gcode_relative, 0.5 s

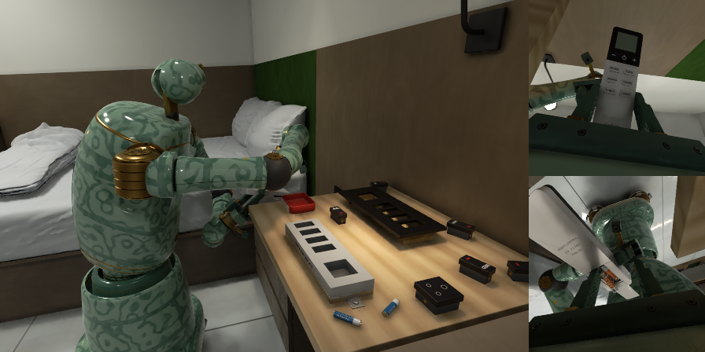R 463 62 358, -58 -2 -81, -5 -100 6, 53. L 447 81 330, 78 25 58, -30 95 0, 51. Base. Camera 421 -906 718, 5 95 -31, 100 -7 -5

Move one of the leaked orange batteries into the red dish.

T1 G91 G1 X-9.9 Y10.0 Z19.9 A2.6 B-9.0 C8.4 S39.4
T2 G91 G1 X0.0 Y0.0 Z0.0 A0.0 B0.0 C0.0 S41.2
